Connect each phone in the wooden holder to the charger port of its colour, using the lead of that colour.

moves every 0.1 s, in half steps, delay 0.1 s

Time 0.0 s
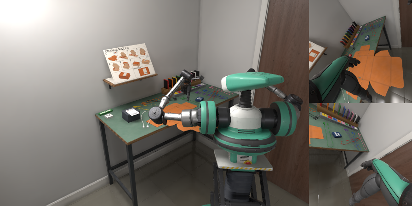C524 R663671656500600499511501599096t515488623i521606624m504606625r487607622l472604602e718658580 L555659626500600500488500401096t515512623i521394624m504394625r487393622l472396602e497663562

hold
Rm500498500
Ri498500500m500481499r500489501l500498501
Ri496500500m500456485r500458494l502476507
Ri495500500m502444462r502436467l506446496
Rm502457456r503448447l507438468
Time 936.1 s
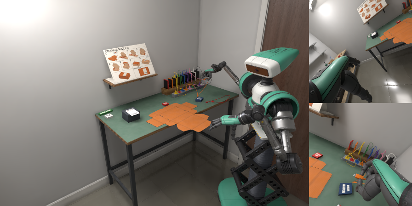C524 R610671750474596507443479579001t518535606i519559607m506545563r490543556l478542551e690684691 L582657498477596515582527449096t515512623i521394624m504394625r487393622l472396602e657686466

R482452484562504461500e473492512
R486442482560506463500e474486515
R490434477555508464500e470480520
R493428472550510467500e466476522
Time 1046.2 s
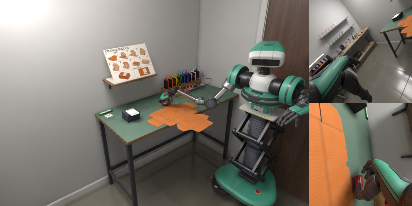C524 R514719727510587549402500519019t517523607i517571607m506543574r490540566l479539560e608695668 L674657514473596496595527514096t515512623i521394624m504394625r487393622l472396602e752686537

R502522501
R502528501
R502526504
R501520508
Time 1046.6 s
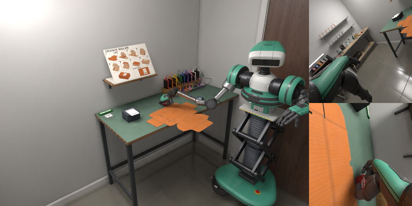C524 R515724727510587549402500519019t517523607i517571607m506543574r490540566l479539560e609696668 L674657514473596496595527514096t515512623i521394624m504394625r487393622l472396602e752686537

R502512511
R504506515
R503502520
R502498521
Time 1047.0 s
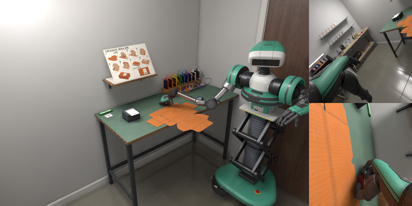C524 R515726730510587549402500519019t517523607i517571607m506543574r490540566l479539560e610697670 L674657514473596496595527514096t515512623i521394624m504394625r487393622l472396602e752686537

R500498523
R499500524
R499500524
R499500524
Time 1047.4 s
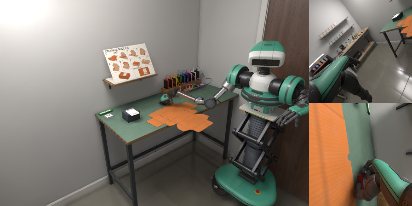C524 R515726735510587549402500519019t517523607i517571607m506543574r490540566l479539560e609696673 L674657514473596496595527514096t515512623i521394624m504394625r487393622l472396602e752686537

R499500522
R499500522
R500500520
hold
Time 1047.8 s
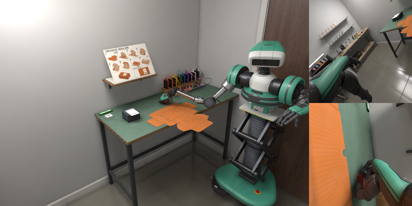C524 R515726740510587549402500519019t517523607i517571607m506543574r490540566l479539560e608695676 L674657514473596496595527514096t515512623i521394624m504394625r487393622l472396602e752686537

R499498504
hold
R500498500
hold
R501498496t499496500i499504500
R501492486
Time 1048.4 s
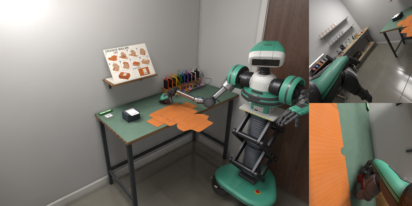C524 R515726740510587549402500519019t517523607i517571607m506543574r490540566l479539560e608695676 L674657514473596496595527514096t515512623i521394624m504394625r487393622l472396602e752686537

R504476478
R508452476t500499500i500501500
R513434480503502500500
R519424482504506498500e492490474
